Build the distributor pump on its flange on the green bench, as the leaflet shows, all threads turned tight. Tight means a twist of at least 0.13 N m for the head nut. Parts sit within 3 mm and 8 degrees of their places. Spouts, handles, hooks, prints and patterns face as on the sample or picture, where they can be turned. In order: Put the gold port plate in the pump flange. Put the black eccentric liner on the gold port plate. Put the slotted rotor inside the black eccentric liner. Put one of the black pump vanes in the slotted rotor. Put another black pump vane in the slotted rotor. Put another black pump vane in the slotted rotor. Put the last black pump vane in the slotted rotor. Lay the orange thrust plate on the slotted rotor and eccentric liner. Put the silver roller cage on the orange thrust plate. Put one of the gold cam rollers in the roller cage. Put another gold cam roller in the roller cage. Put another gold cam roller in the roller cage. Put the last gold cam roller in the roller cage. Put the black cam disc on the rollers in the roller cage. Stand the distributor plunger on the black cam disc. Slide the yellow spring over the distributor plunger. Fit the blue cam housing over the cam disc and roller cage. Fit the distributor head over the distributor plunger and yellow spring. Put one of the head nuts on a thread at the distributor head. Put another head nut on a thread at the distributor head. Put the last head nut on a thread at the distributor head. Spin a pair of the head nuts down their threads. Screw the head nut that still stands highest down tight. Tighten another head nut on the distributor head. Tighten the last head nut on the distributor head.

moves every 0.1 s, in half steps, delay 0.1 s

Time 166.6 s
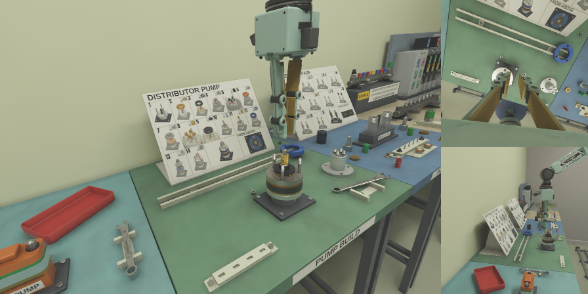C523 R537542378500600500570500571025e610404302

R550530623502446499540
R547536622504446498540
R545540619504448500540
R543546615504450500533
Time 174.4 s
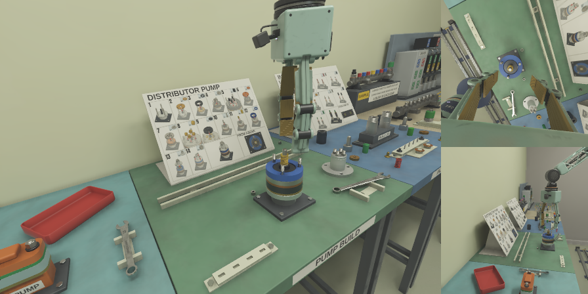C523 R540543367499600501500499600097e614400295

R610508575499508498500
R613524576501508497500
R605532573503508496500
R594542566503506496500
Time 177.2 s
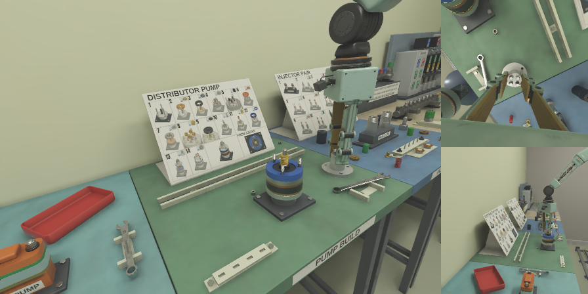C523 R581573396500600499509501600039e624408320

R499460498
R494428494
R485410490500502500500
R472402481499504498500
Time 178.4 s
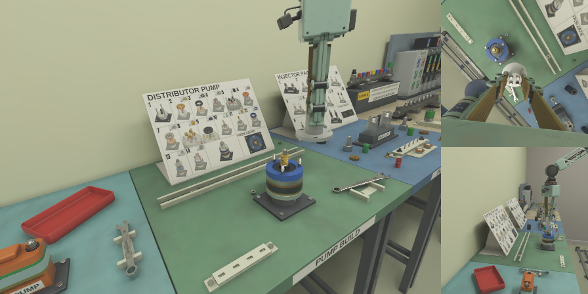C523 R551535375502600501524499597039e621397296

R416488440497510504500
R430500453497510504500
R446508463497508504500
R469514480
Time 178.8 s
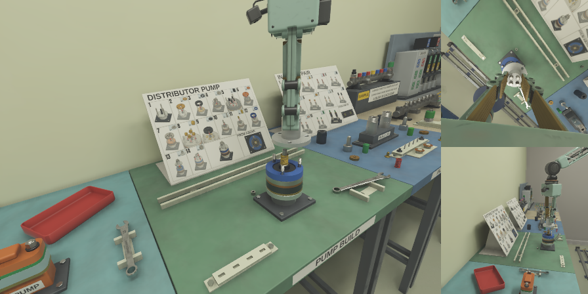C523 R535533364501600501532499595039e614398291

R489514492
R500510500
hold
hold
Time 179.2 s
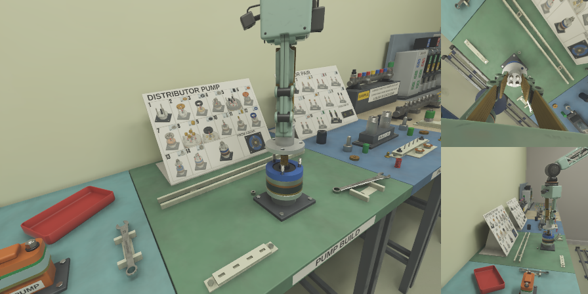C523 R532535362500600500533500595039e612399291

hold
R499510498
R499520498
R498530501
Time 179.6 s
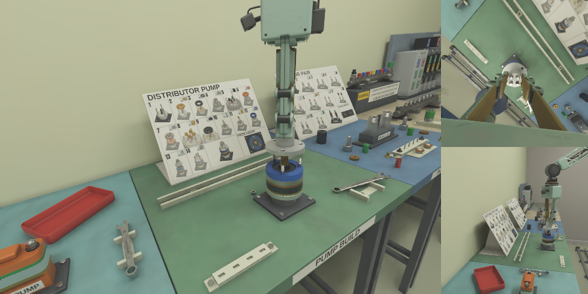C523 R532537362500600500533500595039e612399292

R500534500
R500530500
R500520500
R500508500
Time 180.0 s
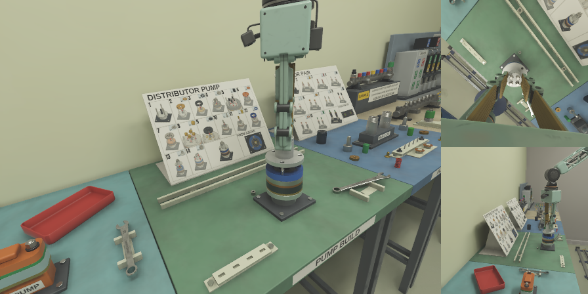C523 R532543362500600500533500595039e609401293

hold
hold
hold
R500508500
R500516500
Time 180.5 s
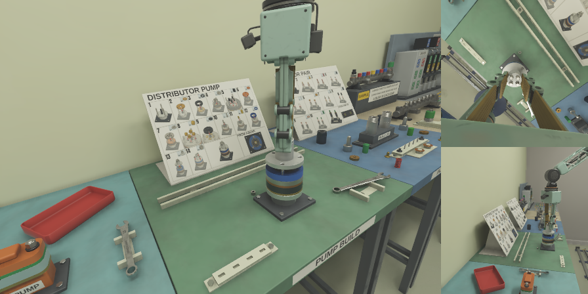C523 R532544362500600500533500595039e609401294

R500520500
R500516500
R500510500
R500504500
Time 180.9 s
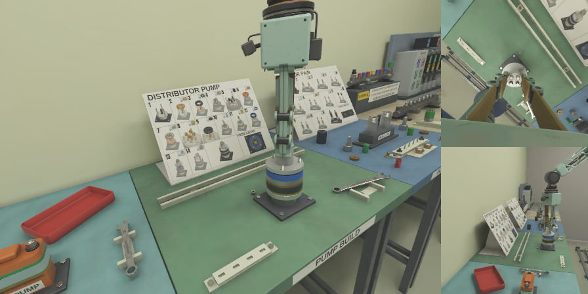C523 R532548362500600500533500595039e608402295

hold
hold
R500504500501500497513
hold
hold
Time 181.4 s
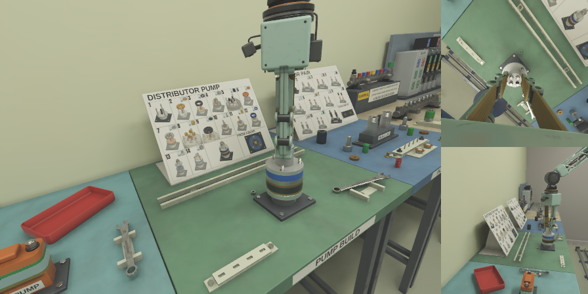C523 R532548362500600500532500595039e608402295

hold
hold
R500498500
hold
hold
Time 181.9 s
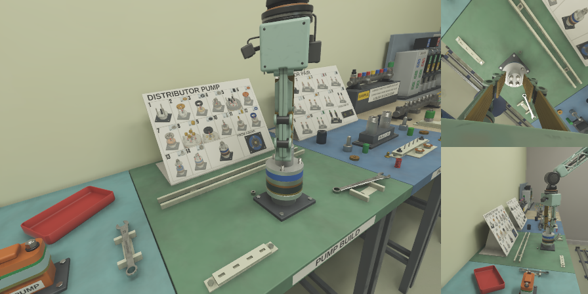C523 R532548362501600500532500595052e607402295

hold
R501478502
R504454503500498500500
R514432513500488500500
R526432527498474501477
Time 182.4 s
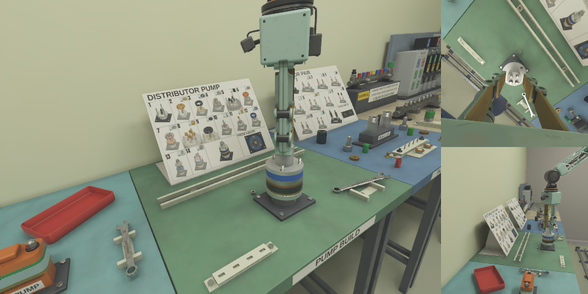C523 R533544362501600500532500595052e609401294

R548456547498454501500
R562496562500440500500
R563544564499440498500
R554572555499448498500
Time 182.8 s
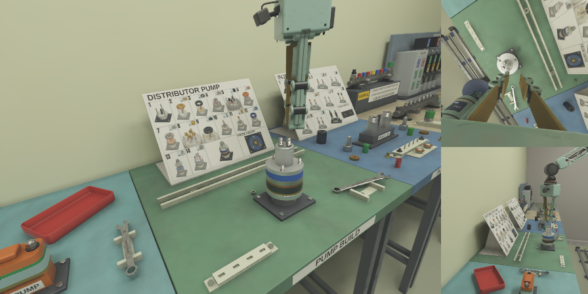C523 R541535371500600500502500600029e616399295

R538588541502462499500
R525586525504476498500
R516586512504486498500
R509586509504492498500
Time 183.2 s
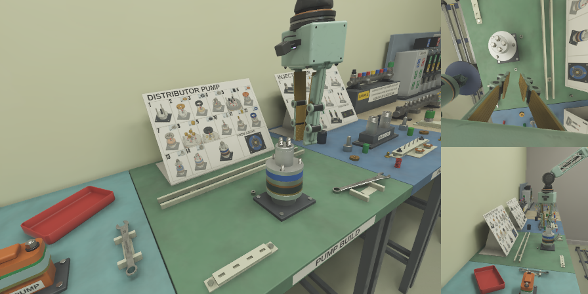C523 R550551380500600499473501596029e615403304

R507582505503496501500
R504578503
R501556502
R500530500
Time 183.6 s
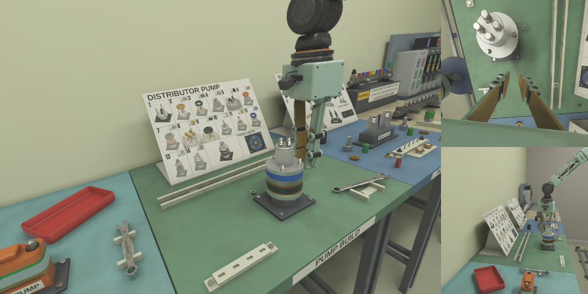C523 R552568381500600499469501595029e610409311

R500510500
R500504500
hold
hold
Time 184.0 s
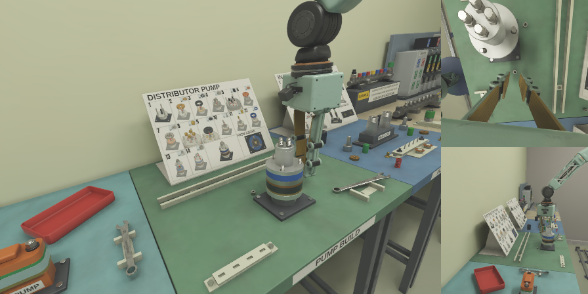C523 R552573381500600500469500595029e608410313

R497518499500498500500
R496534500
R496542500
R500532500500500500478
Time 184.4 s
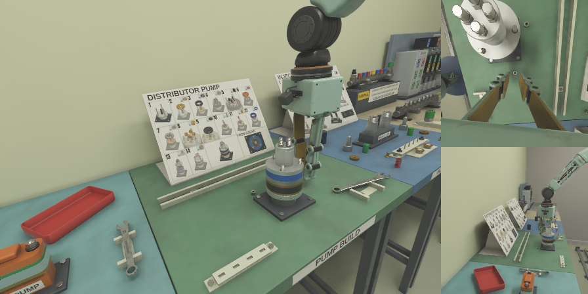C523 R551576381500600500468500595029e607412314

R502518499
R500508500
hold
hold
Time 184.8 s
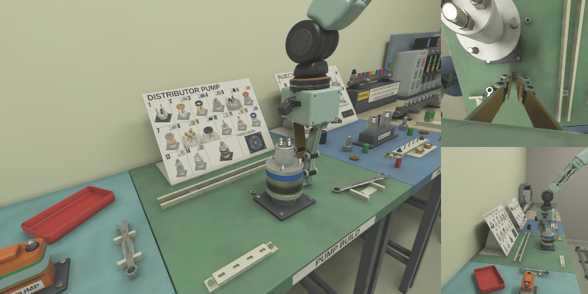C523 R551581381500600500468500595011e605414316

hold
hold
hold
R500480500
R500456500
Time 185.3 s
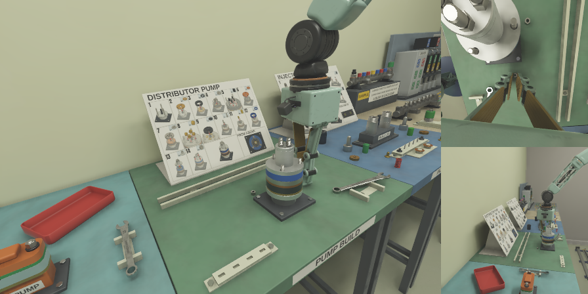C523 R551581381500600500468500595011e605413316

R500422496
R498404492
R492392481
R486398469
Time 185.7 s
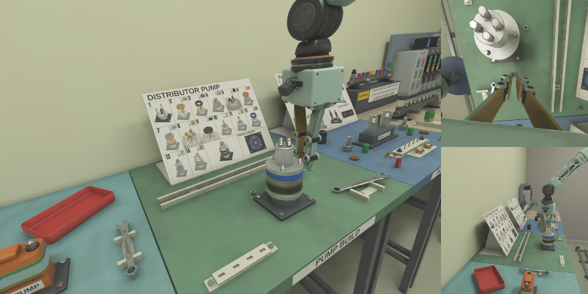C523 R551566380500600501469499595011e610407310

R478420450
R472444435
R471472429
R474490434497502499500
